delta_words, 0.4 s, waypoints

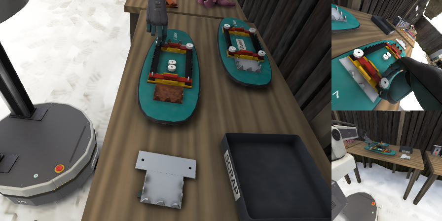R 20 414 756, 1 100 1, 15 1 -99, 32, tips 16 24 122, 24 71 123, 6 71 123, -8 31 78, -18 32 70. Base. Camera 1338, 8 73 68, 99 -10 0

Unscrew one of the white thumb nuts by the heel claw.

R down 4 tipnear 1 cw 42 tipleft 1t500500500i500500500m500500500r500500500l500500501 B500500500
